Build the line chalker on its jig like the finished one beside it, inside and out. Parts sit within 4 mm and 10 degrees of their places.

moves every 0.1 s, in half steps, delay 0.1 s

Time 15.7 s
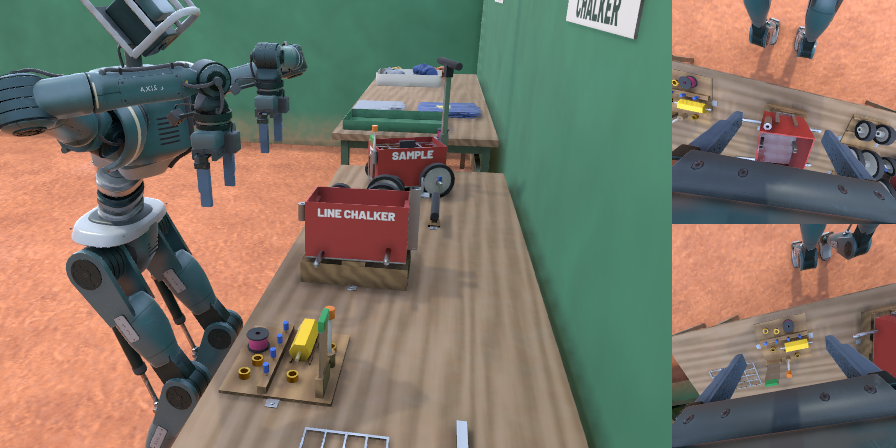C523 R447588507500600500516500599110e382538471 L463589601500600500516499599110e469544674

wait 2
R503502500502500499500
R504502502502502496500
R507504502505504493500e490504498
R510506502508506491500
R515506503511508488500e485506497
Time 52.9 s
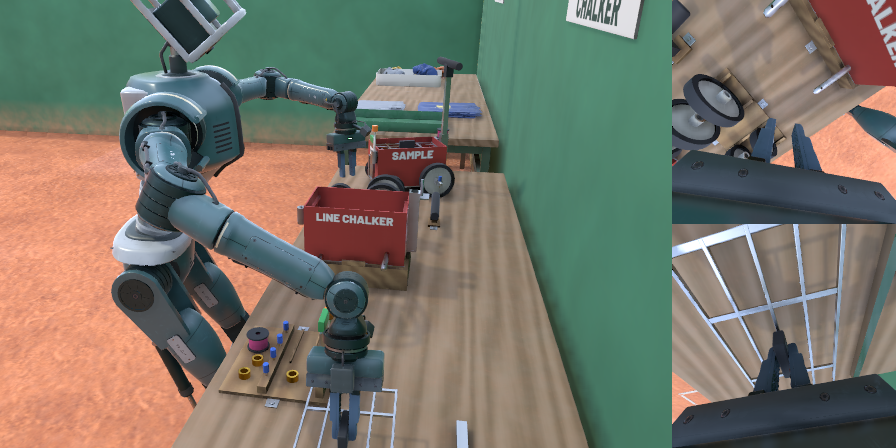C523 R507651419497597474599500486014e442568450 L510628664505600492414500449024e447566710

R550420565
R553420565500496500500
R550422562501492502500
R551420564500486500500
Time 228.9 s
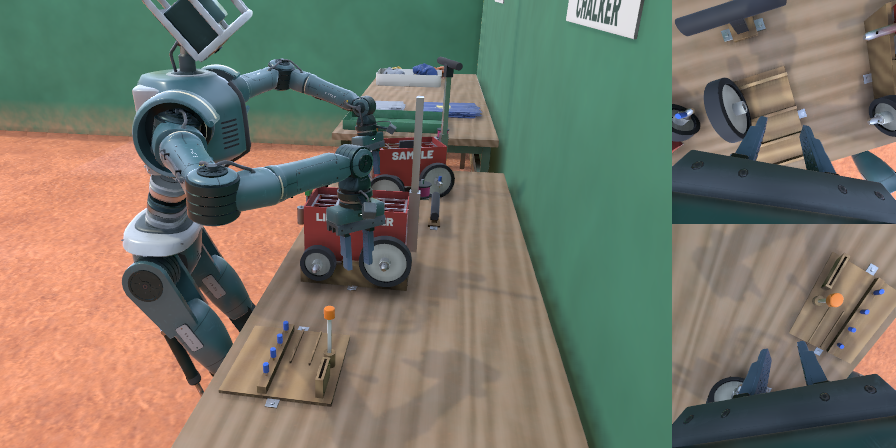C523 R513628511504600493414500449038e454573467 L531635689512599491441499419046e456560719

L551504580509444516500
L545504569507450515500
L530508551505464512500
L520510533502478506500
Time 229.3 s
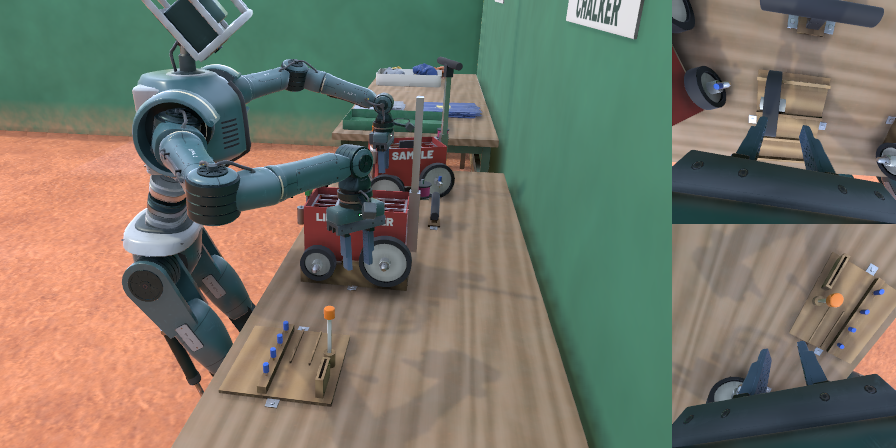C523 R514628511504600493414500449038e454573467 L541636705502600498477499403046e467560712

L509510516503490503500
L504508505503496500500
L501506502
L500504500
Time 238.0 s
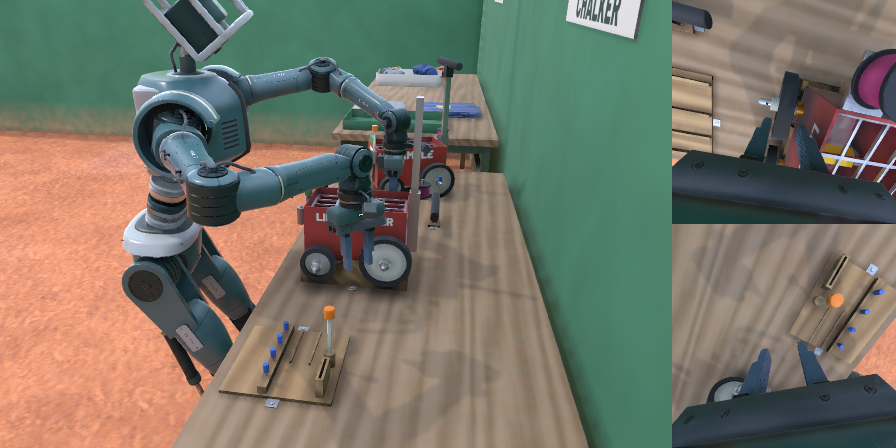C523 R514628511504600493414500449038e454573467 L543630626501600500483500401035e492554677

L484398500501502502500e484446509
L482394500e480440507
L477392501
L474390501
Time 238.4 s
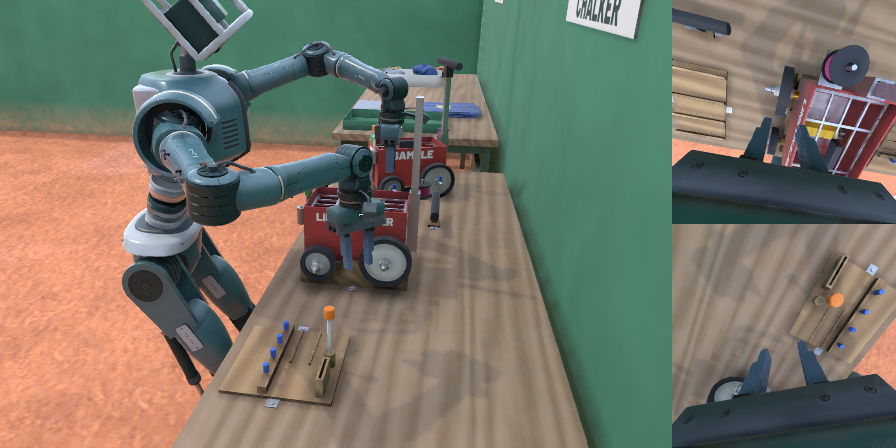C523 R514628511504600493414500449038e454573467 L539609626500600501482501402035e489543679

L474390501
L476398499
L480412498
L484436500
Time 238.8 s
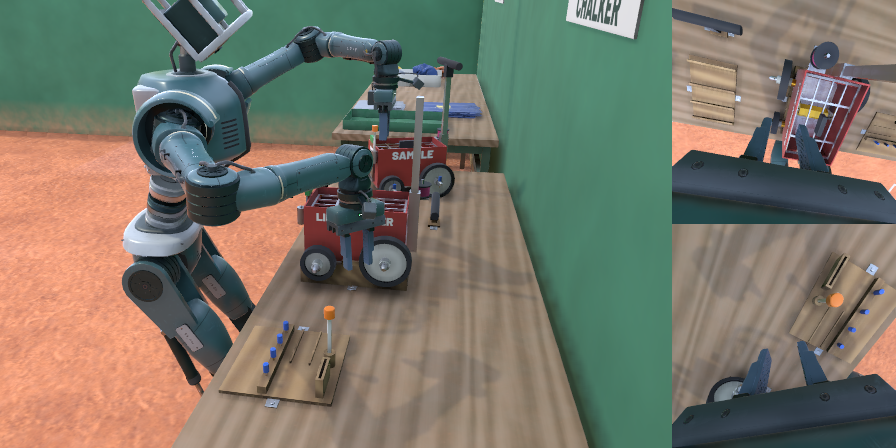C523 R513628511504600493414500449038e454573467 L534587626500600500483501402035e484533681

L490458501
L496480501
hold
hold
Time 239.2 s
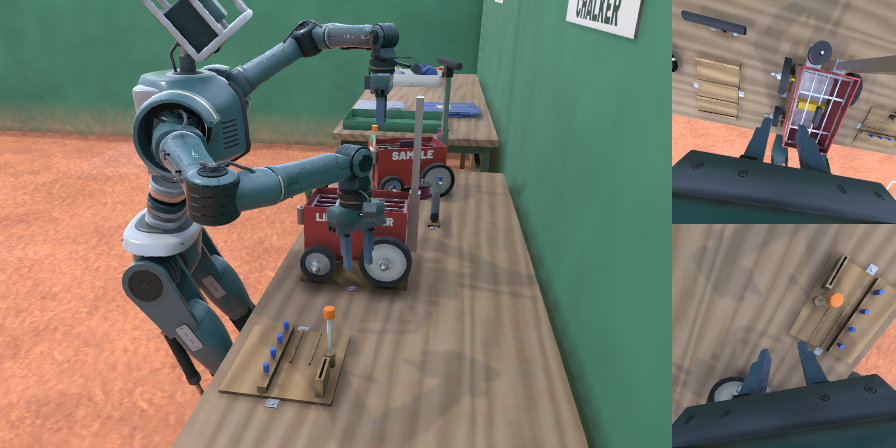C523 R514628511504600493414500449038e454573467 L533579626500600501483501402035e482529680

B500500499
B499499493
B496498480
B493497464
B490495450
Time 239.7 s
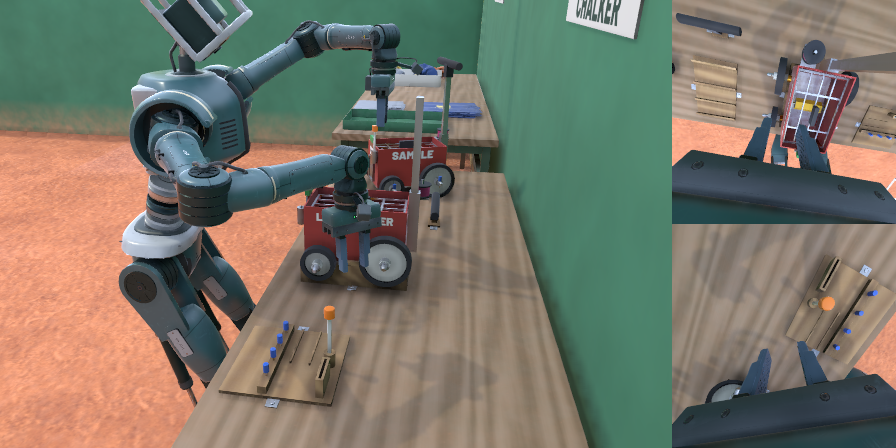C523 R510628507504600492412500452038e451573465 L533579621500600500479500402035e483529678

L499498498 B488494440
B486493431
B485494425
B484493423
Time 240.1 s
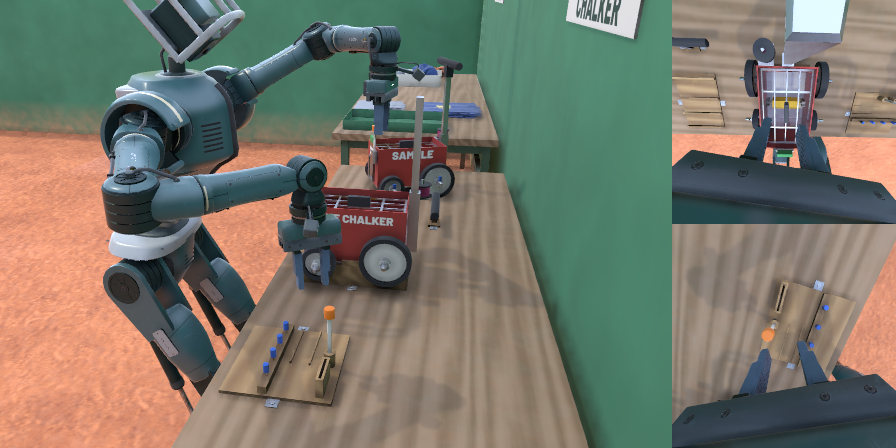C523 R487628488502600492405500469038e424573458 L531579596500600501462500408035e491529663

B485493425
B486493429
B487495436
B489496447
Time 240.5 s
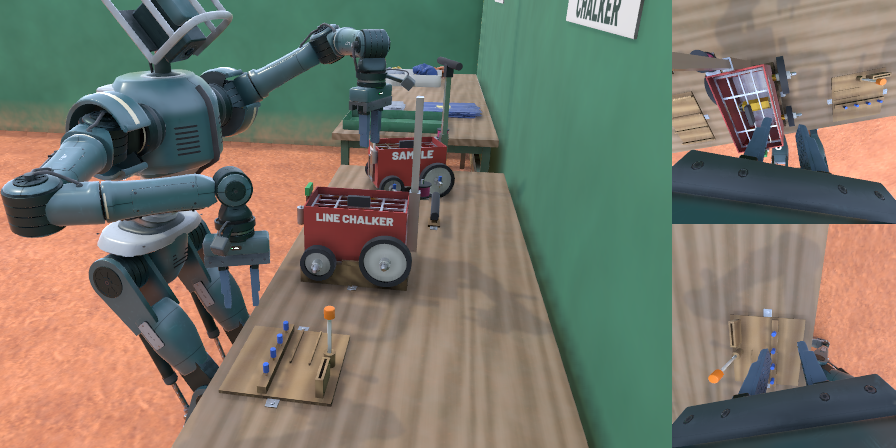C523 R457628471501600492401500490038e388573455 L522579567500600501443501418035e498529640

B492496458
B495497472
B498499487
hold
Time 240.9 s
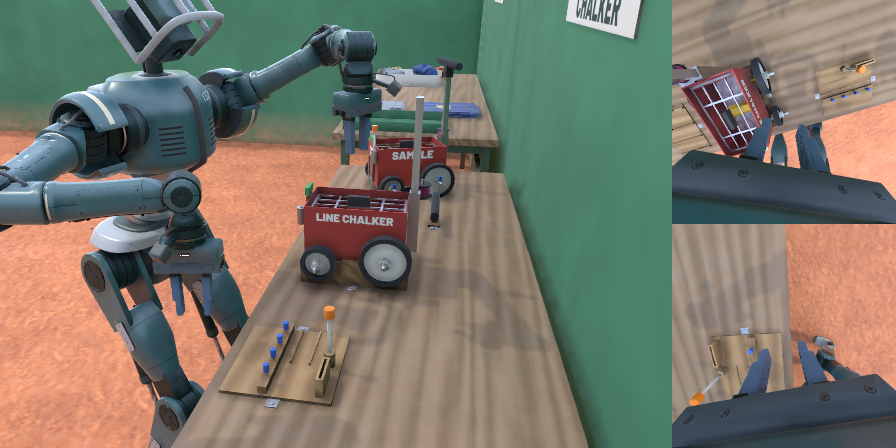C523 R440628465500600492400500501038e367573457 L515579553500600501434501424035e499529627

hold
hold
hold
hold
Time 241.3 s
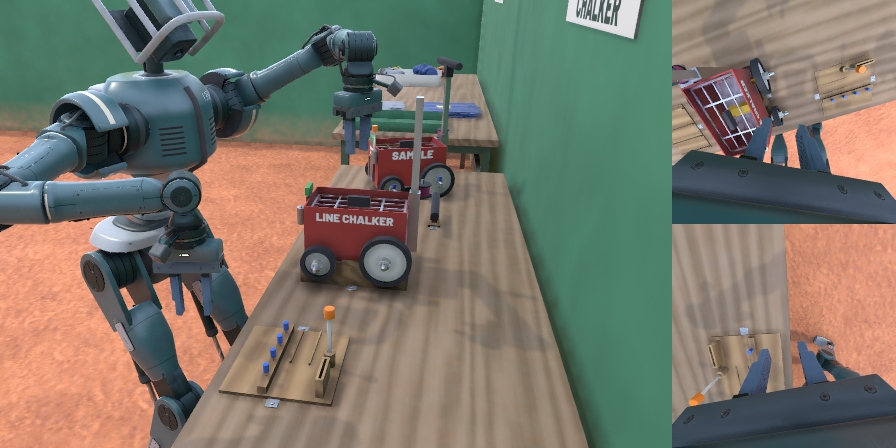C523 R440628465500600492400500501038e366573457 L515579554500600501435501424035e499529626

hold
L502506512500500500515
L506514526
L511526551
L516538568
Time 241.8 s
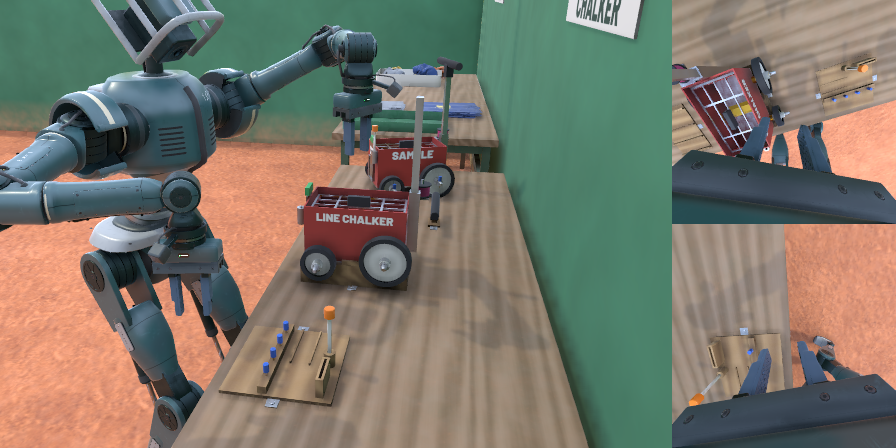C523 R440628465500600492400500501038e366573457 L516581557500600500434501424049e500531632

L518548587
L520552595
L523554598502504499500
L523554598505510496500e492530583
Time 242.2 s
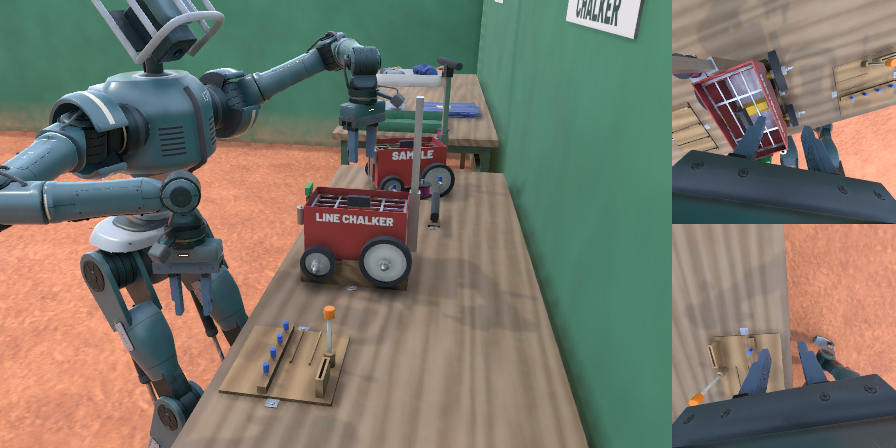C523 R440628465500600492400500501038e366573457 L519589573500600500434500425050e501535645

L523554598506518492500e485526581
L523552598508524491500
L524552600509528489500
L527554600511530488500
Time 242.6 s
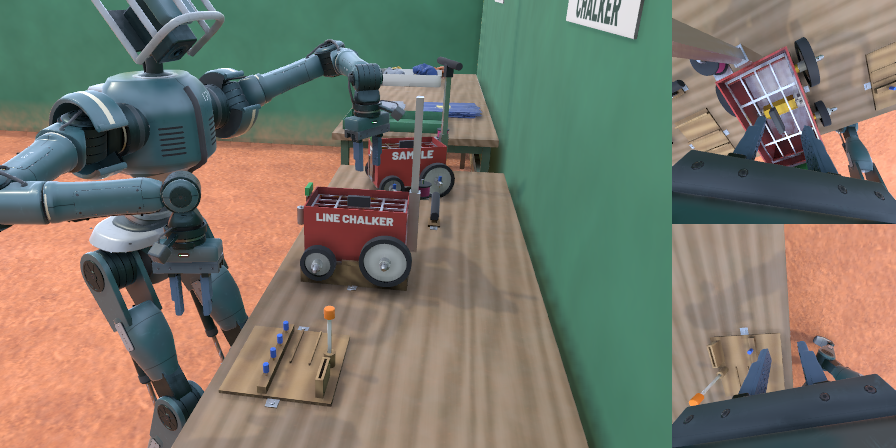C523 R440628465500600492400500501038e366573457 L524600593505600504426506433050e499542663

L530550598510530487500
L536550595510530487500
L549544587508530485500
L564540579508530485500
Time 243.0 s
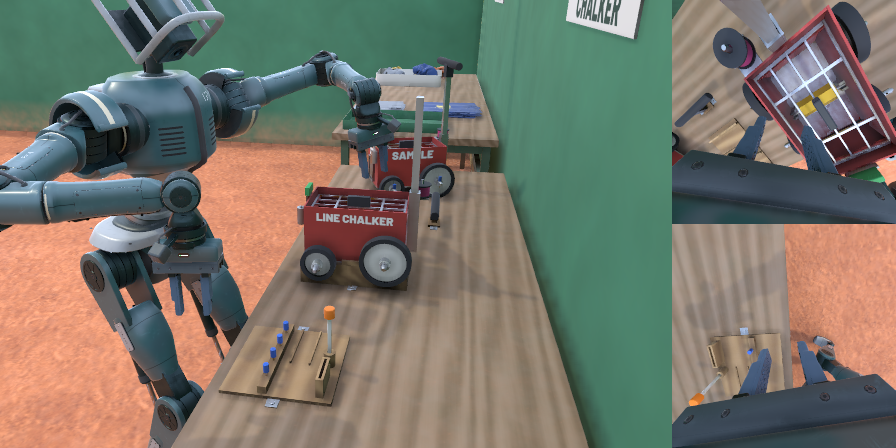C523 R440628465500600492400500501038e366573457 L530611613515599508415517451050e493551678

L579534572506530485500
L588532567506532485500
L591530565504532483500
L593528563504530483500
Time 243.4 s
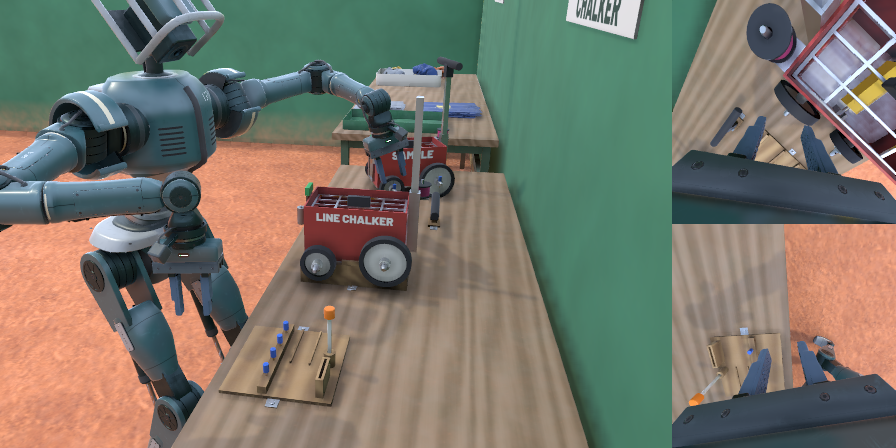C523 R440628465500600492400500501038e366573457 L545619629527596508408528472050e488558686

L593528563501530483500
L591528562501530483500
L591530562501530483500
L586530561499530483500
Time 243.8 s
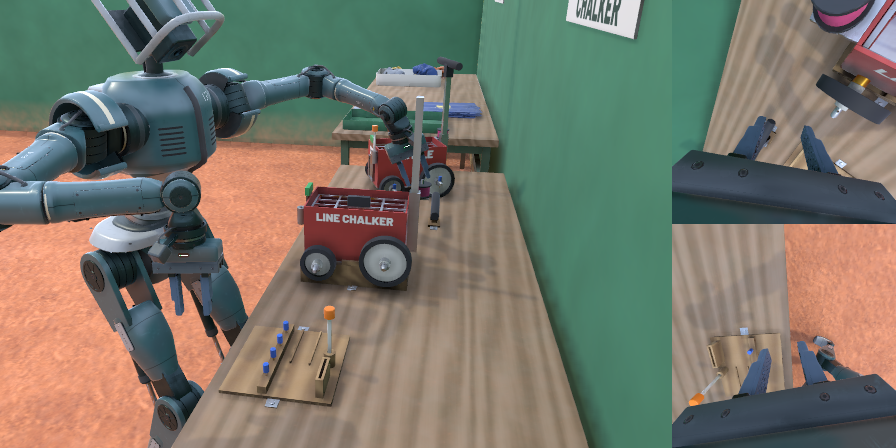C523 R440628465500600492400500501038e366573457 L566626644540592502408540496050e486562688

L577534566497528484500
L562540573498522486500
L540550579499516490500
L523556583499510493500
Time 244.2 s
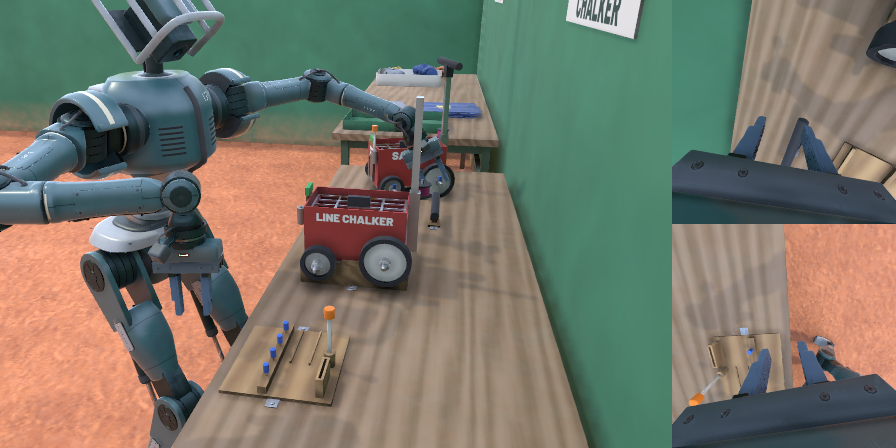C523 R440628465500600492400500501038e366573457 L579633657547588494413548511050e486564688

L514556582
L509552573
L506542550
L503534534e511508491
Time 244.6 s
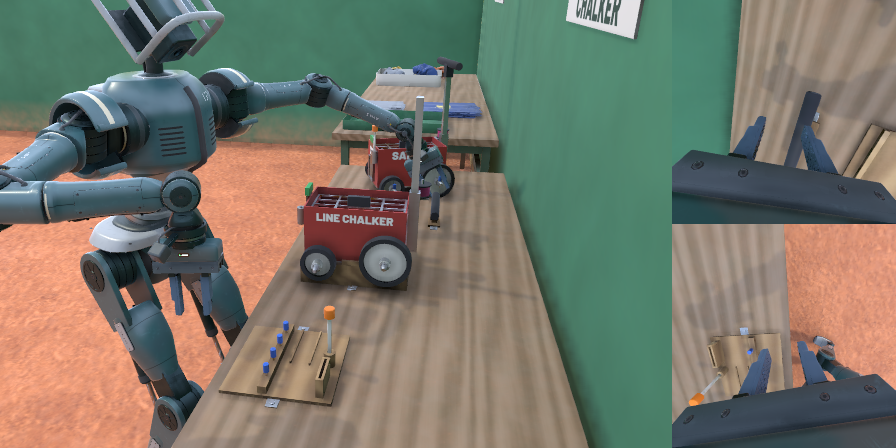C523 R440628465500600492400500501038e366573457 L582644674549587492415550514050e487568688

L502522514e508500491
L501512504
hold
L500502500
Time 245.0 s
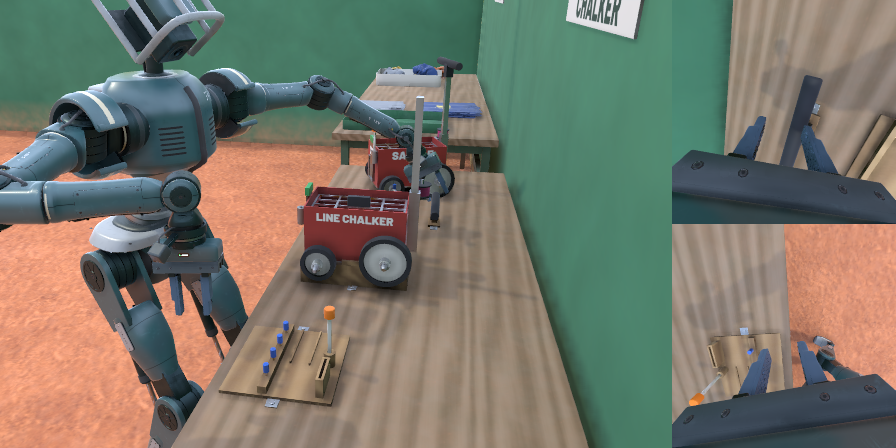C523 R440628465500600492400500501038e366573457 L583649678549587492415550514050e488569686

hold
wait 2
L500506500
L500514500
L501526502
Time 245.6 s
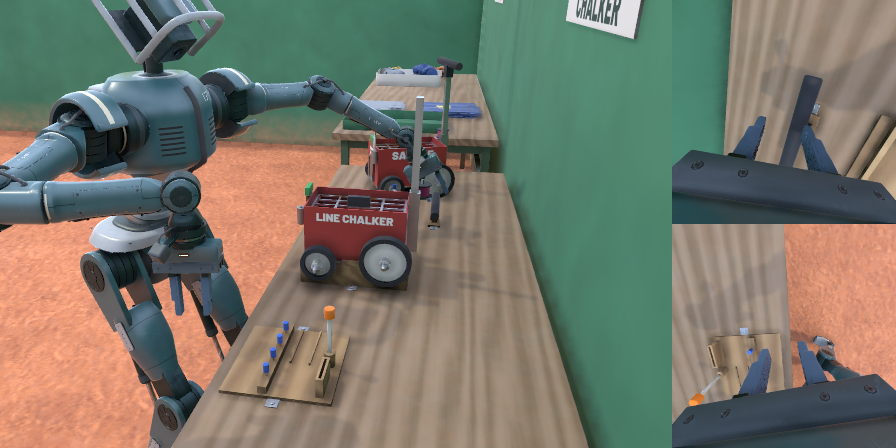C523 R440628465500600492400500501038e366573457 L583650678549587492415550514050e489569685

L503534503
L500540503
L500542503
L500538500
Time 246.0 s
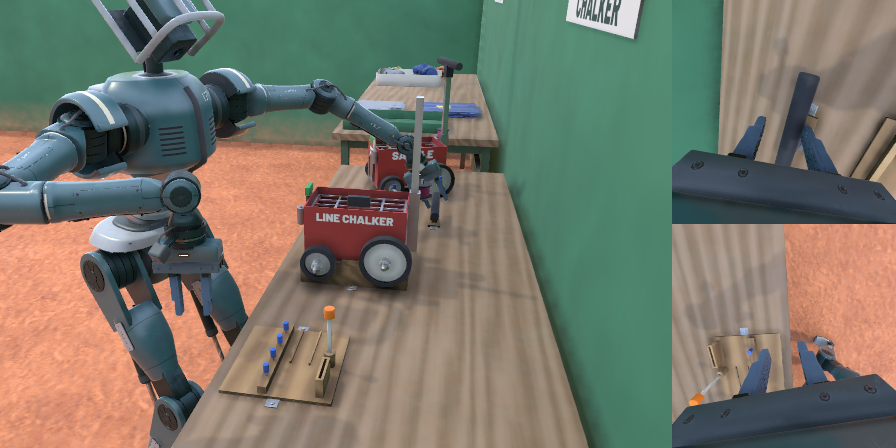C523 R440628465500600492400500501038e366573457 L583656679549587492415550515050e490572683

L500530500
L500516500
L500508500
hold
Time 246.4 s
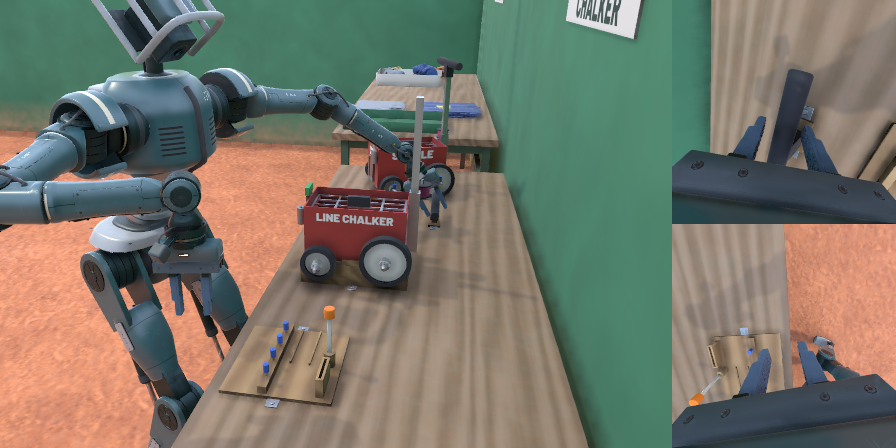C523 R440628465500600492400500501038e366573457 L583662679549587492415550515050e492575681

hold
hold
L500500500500500500460
L500500500500500500460
L500500500500500500460
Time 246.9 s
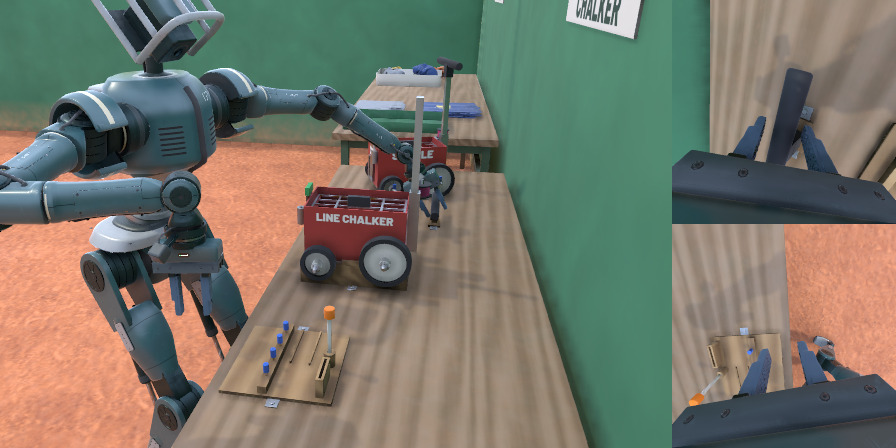C523 R440628465500600492400500501038e366573457 L583663679549587492415550515041e492575681

L500500500500500500460
hold
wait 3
L500496500
L500490500
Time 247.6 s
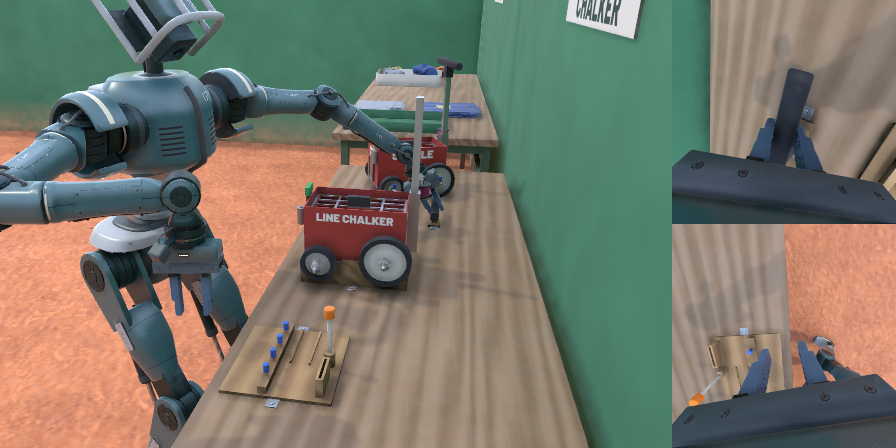C523 R440628465500600492400500501038e366573457 L583663679550586492415550515026e492575681

L500476500
L500460503
L500442500
L502430499
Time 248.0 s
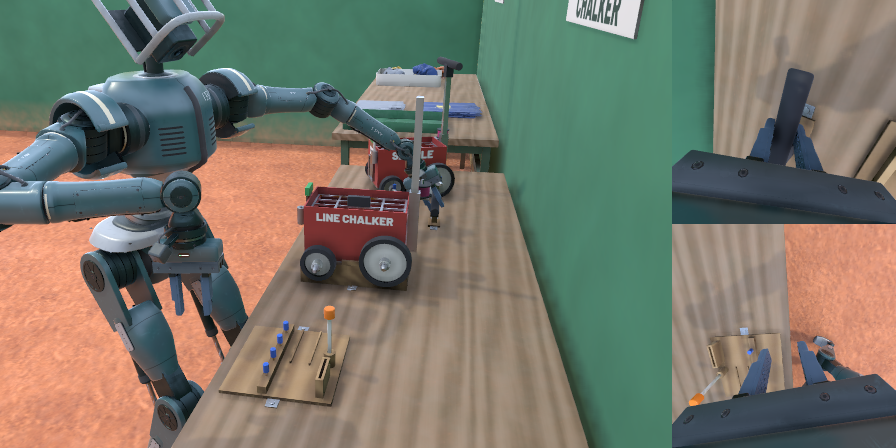C523 R440628465500600492400500501038e366573457 L583657679549587492415550514026e490571684

L500420494
L500414487
L501406476
L501398467
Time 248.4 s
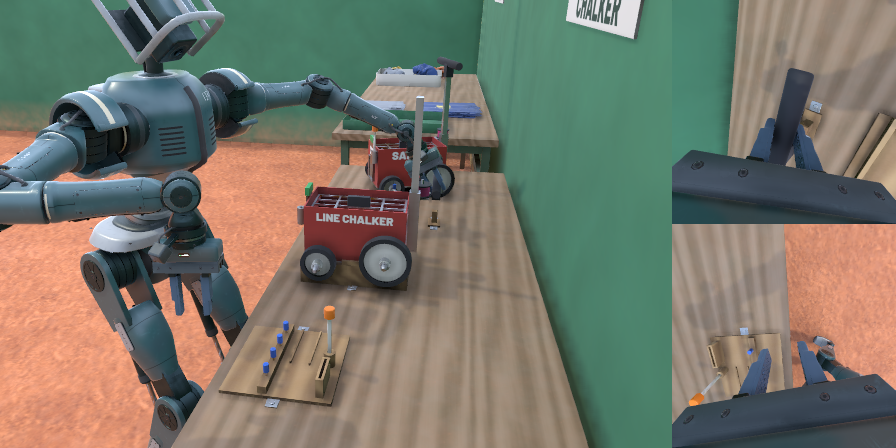C523 R440628465500600492400500501038e366573457 L583643678549587492415550514026e486567688

L503392463500502500500
L502392462
L502392459e502478496
L502392456e508472491
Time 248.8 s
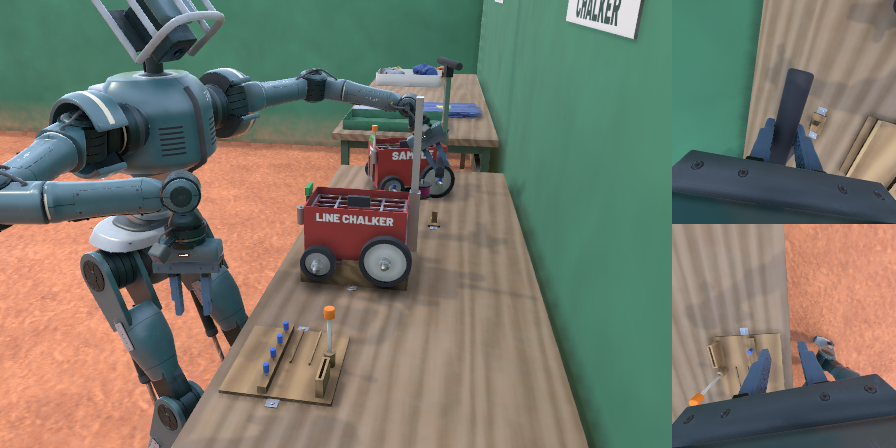C523 R440628465500600492400500501038e366573457 L583621670549587491415550515026e484564690

L502392456
L502392459
L502394459
L502392459
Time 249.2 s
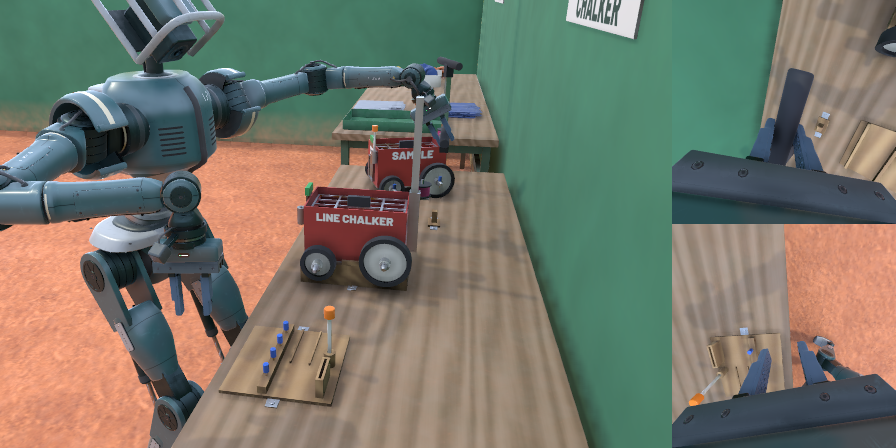C523 R440628465500600492400500501038e366573457 L584599662549587491415550515026e485558688

L502392459
L502392459
L502394459e519446458
L502392456500502500500
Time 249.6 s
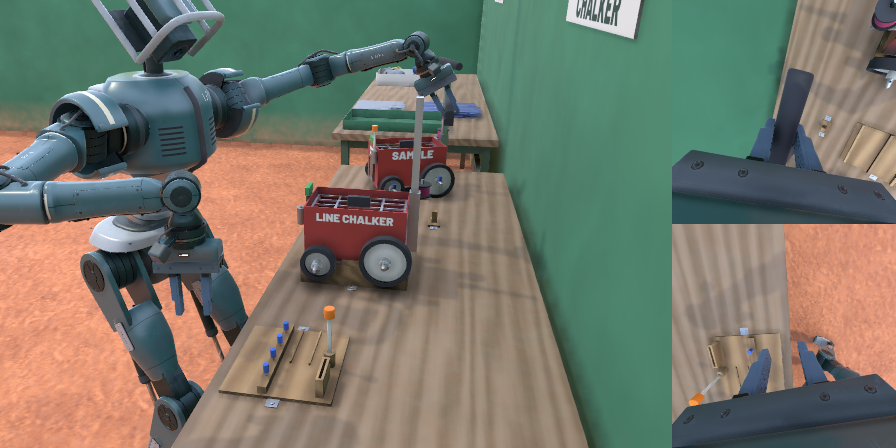C523 R440628465500600492400500501038e366573457 L585577653549587491415550514026e490551682

L501392457
L501396457
L496404451
L486420443500500500500
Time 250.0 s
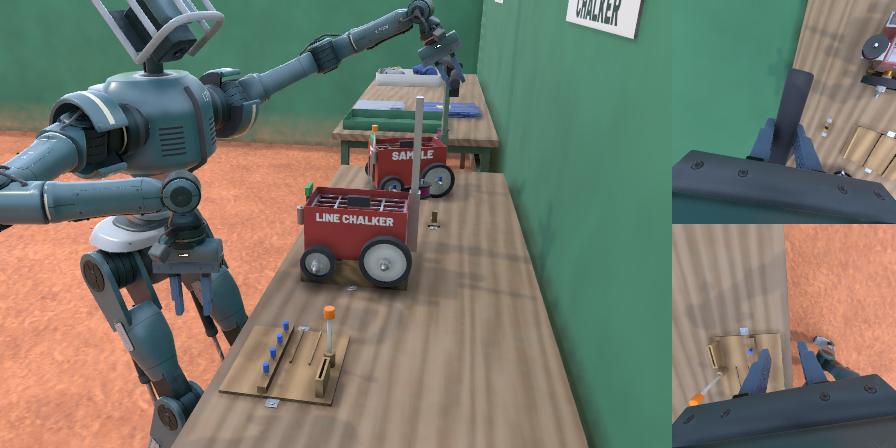C523 R440628465500600492400500501038e366573457 L585555645549587491415550515026e494539670

L470444431
L457468421
L446486412
L441496406e493486501
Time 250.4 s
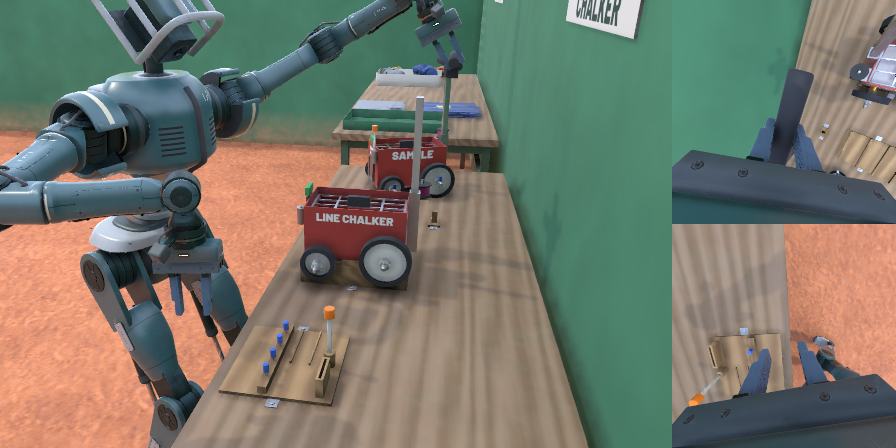C523 R440628465500600492400500501038e366573457 L579542629549587491415550514026e494532663

L436500402e493484495
L436500402e497484487
L437500404e501484476
L440502404e501482470
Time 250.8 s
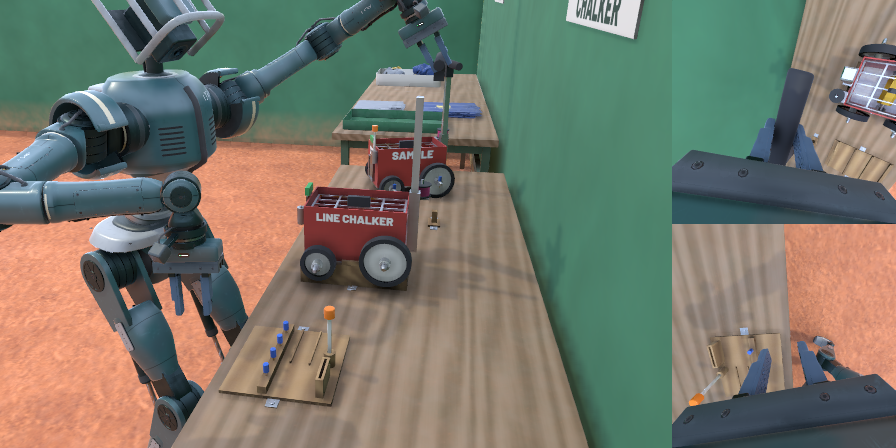C523 R440628465500600492400500501038e366573457 L567542611549586491415550514026e493529662

L444502411e501482467
L449502420e501482467
L462506443
L476510465
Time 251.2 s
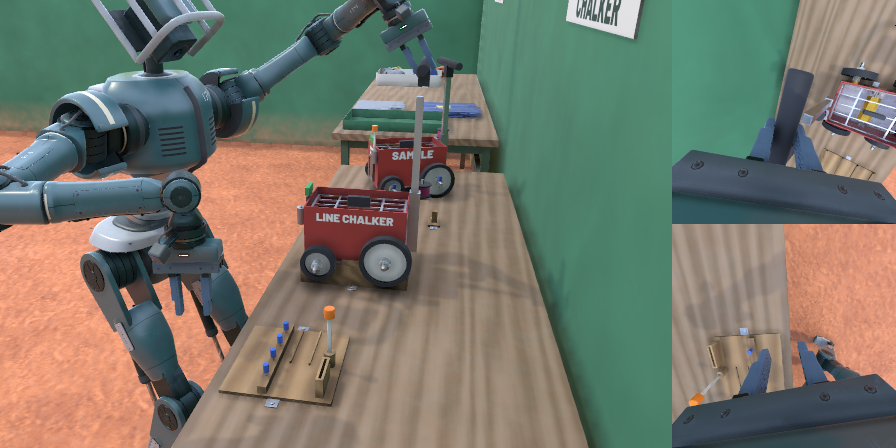C523 R440628465500600492400500501038e366573457 L556542592549586491415550514026e493525656

L489510483
L498508494
L500504500
L501502502
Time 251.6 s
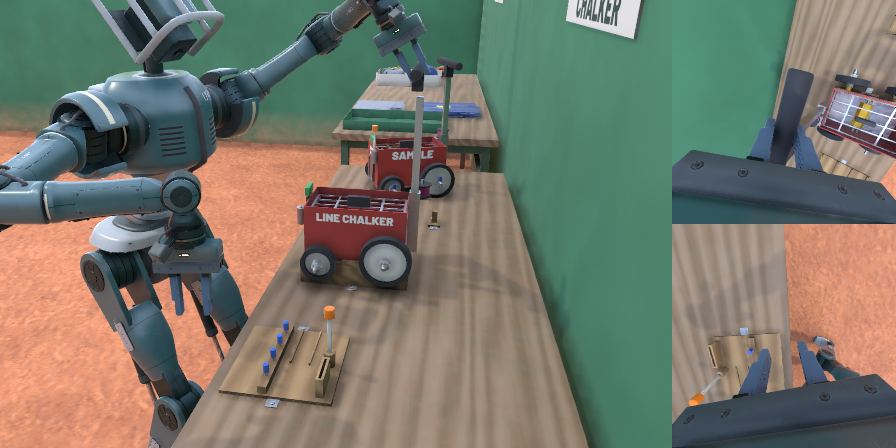C523 R440628465500600492400500501038e366573457 L553544587549586490415550514026e494525654

hold
L500500500
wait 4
L503502500
L506504500500498500500
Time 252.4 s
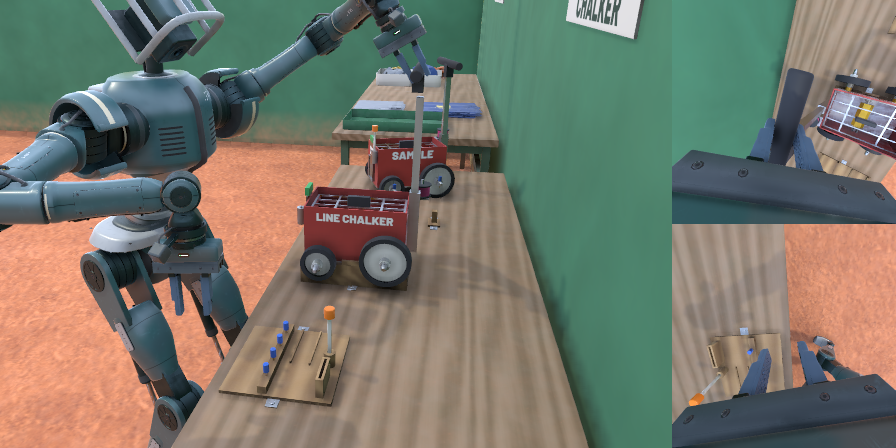C523 R440628465500600492400500501038e366573457 L553544587549586490415550514026e494525654

L507506502502496499500
L506508500
L504510499
L503510500
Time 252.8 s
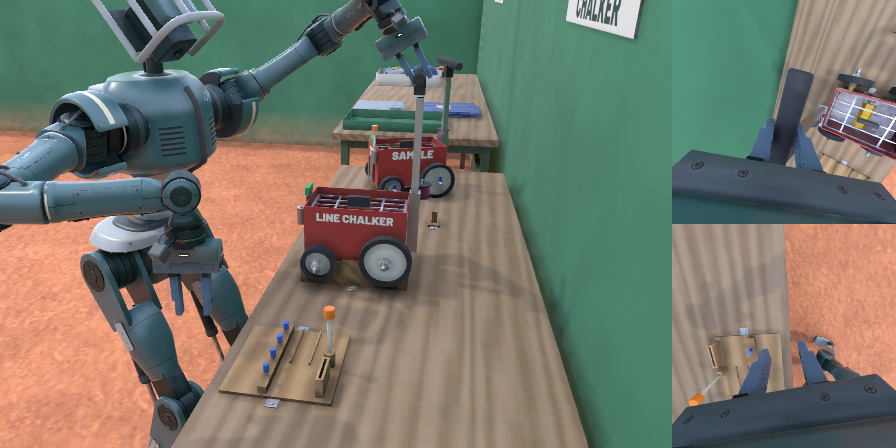C523 R440628465500600492400500501038e366573457 L554546587550586492415551513026e494526654

L500512500
L500512500
L500512500
L500510500
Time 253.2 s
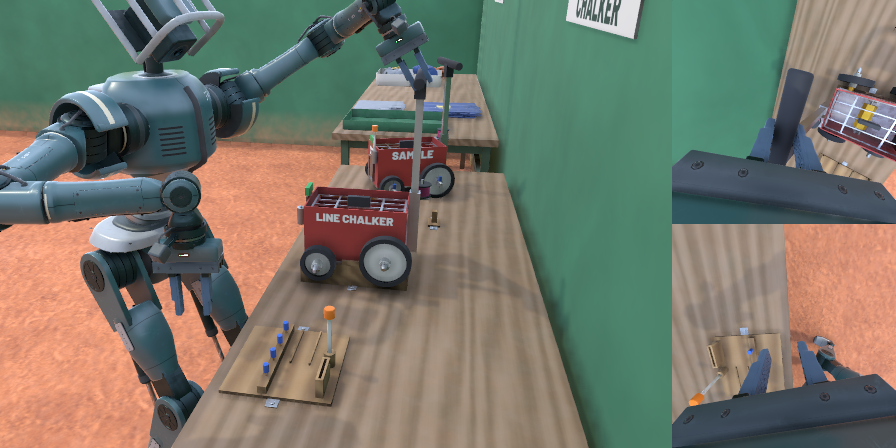C523 R440628465500600492400500501038e366573457 L555549587550586492415551513026e495527655

L500510500
L500510500
L500512500
L500510500
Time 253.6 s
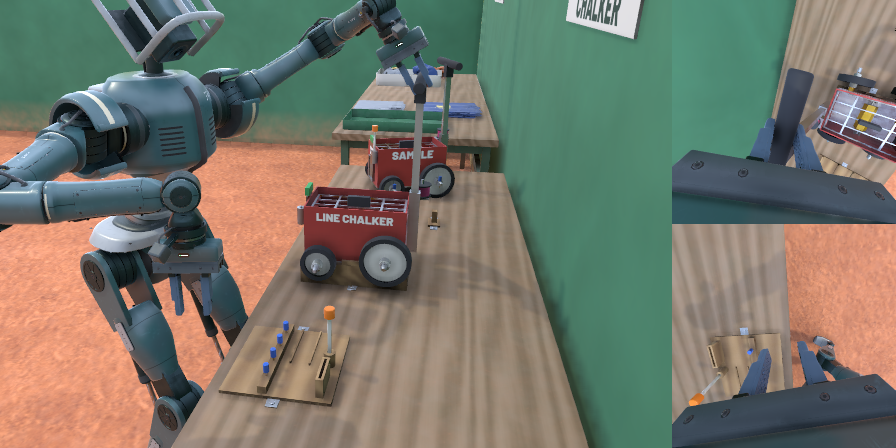C523 R440628465500600492400500501038e366573457 L555551587550586492415551513026e495528655

L500510500
L498510501
L498510501
L500508500
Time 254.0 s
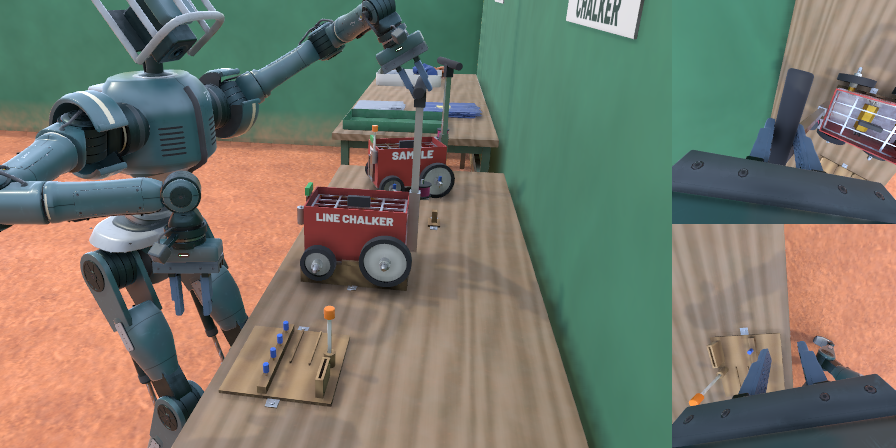C523 R440628465500600492400500501038e366573457 L555553588550586492415551513026e495529656

L500506500500498500500
L500504500
hold
hold
L500502500500500500515
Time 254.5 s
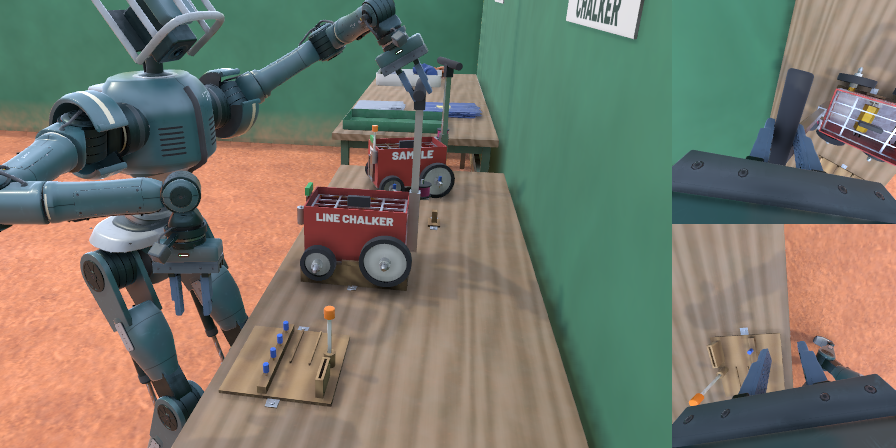C523 R440628465500600492400500501038e366573457 L555555587550586492415551513026e496529656

hold
hold
hold
hold
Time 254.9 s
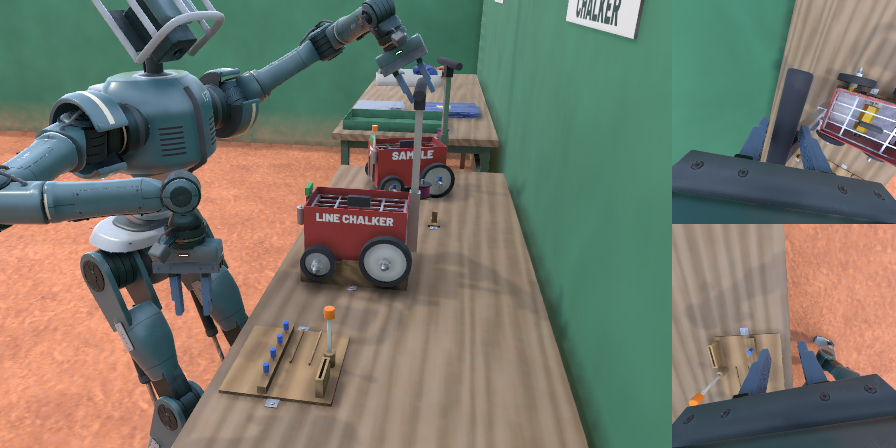C523 R440628465500600492400500501038e366573457 L555555587550586492415551513041e496529656

hold
L497494500
L493488501
L484472503
L474462503
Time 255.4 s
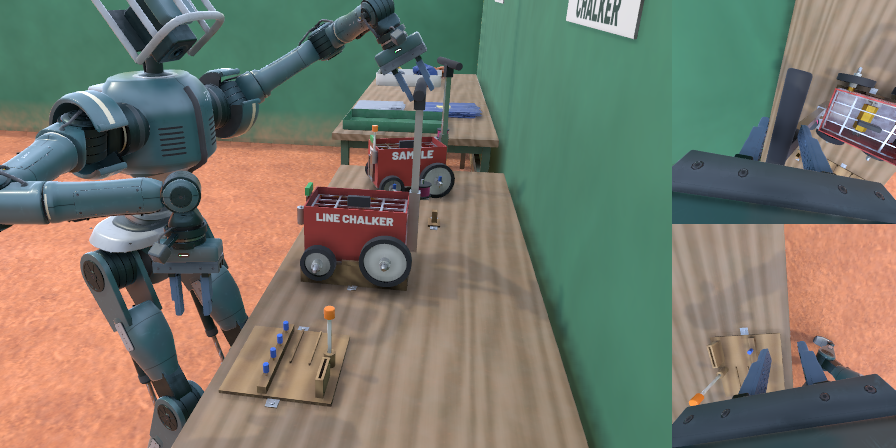C523 R440628465500600492400500501038e366573457 L553552588550586492415551513041e495529656

L464456501500496500500
L456464498501490502500
L450488487502478506500e488472479
L444520477502466509485
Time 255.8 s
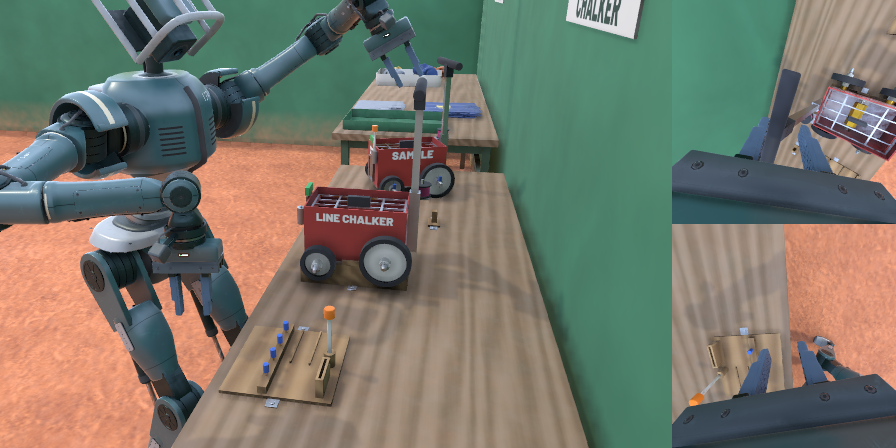C523 R440628465500600492400500501038e366573457 L546545588550586495414550508041e493525656

L440552467503454510500
L435574460503446513500
L434582459503444513500
L431584456500442513500
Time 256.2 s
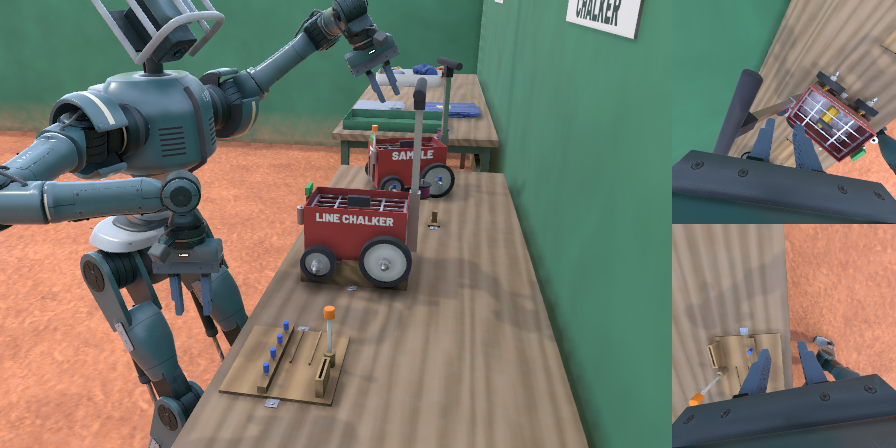C523 R440628465500600492400500501038e366573457 L533557580542590512412544480026e493522647

L433582455500442513500
L430584454499442514500e509506430
L433580455498444513500
L432582453495442512500
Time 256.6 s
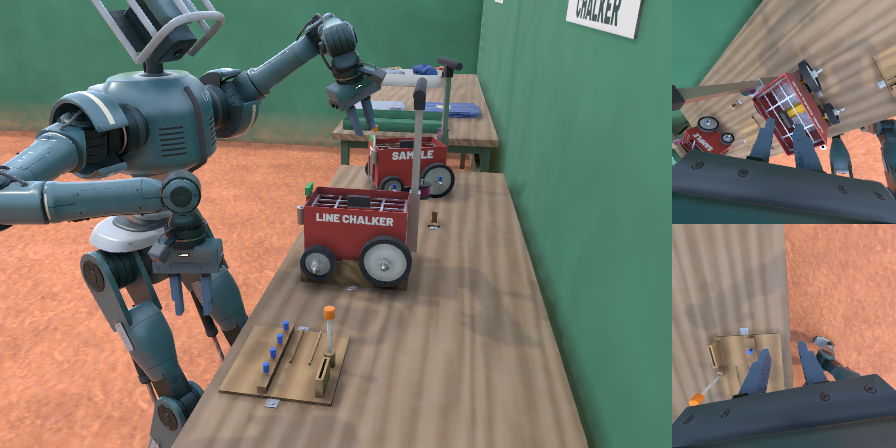C523 R440628465500600492400500501038e366573457 L519573571526593526424536446026e495523633

L430582452493442511500
L431582449493442511500
L434582446493442511500
L439582444491442511500
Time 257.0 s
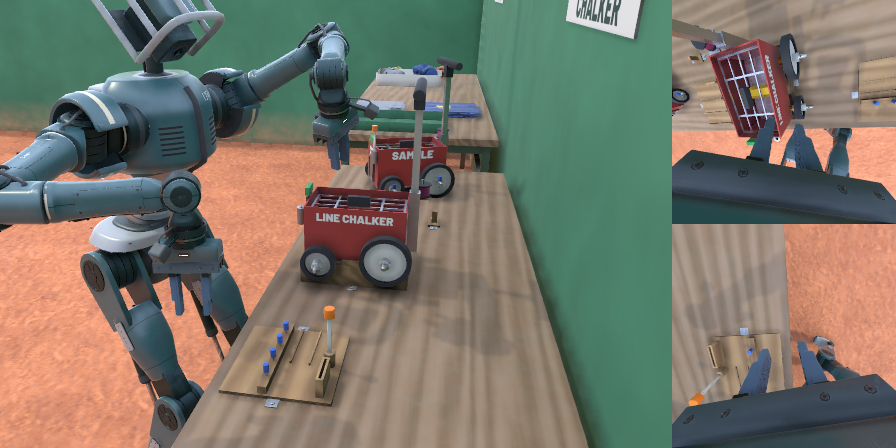C523 R440628465500600492400500501038e366573457 L505591561507595529450529418026e497527620

L450582440489442509500
L456584435488442507500
L460586431490442506500
L463586429490442506500
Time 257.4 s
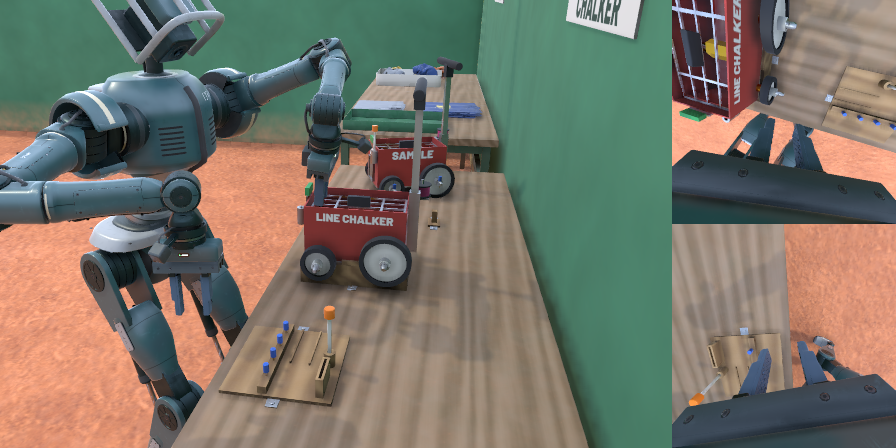C523 R440628465500600492400500501038e366573457 L494608548491597522486520403026e499536610

L466586429488444505500e497542456
L466586429487444503500
L466588432486442502500
L467590433487442500500
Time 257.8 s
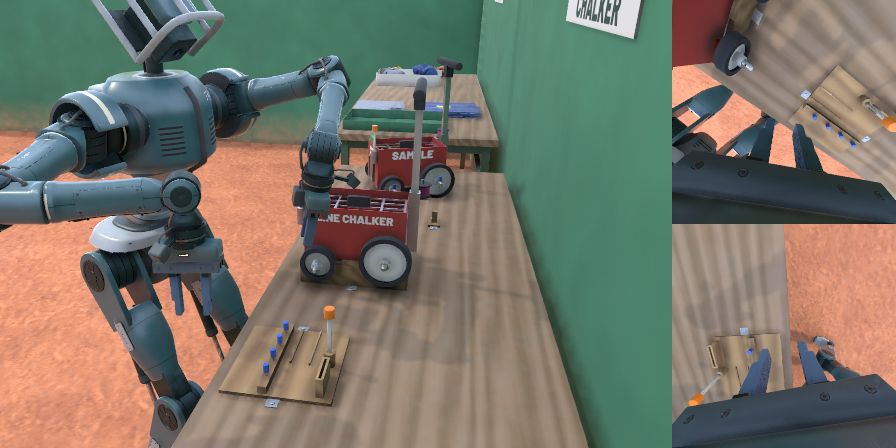C523 R440628465500600492400500501038e366573457 L487626533482598508525513404026e498545600

L468592438486442499500
L469590442487444498500
L469586448487448498500
L474576457490456498500
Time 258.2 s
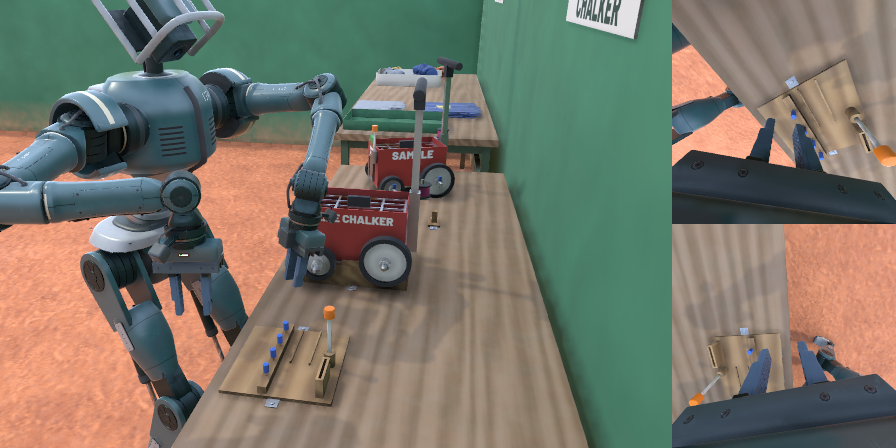C523 R440628465500600492400500501038e366573457 L480645521483598492562505421026e496555592

L481562469493468498500
L489544478496478498500
L497524490
L500512497
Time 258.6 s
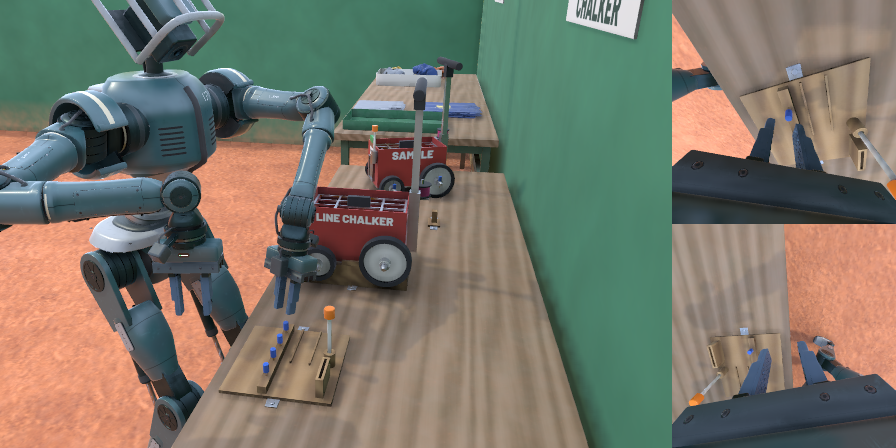C523 R440628465500600492400500501038e366573457 L477657514486598484577500436026e492561585

hold
L498504501
hold
hold
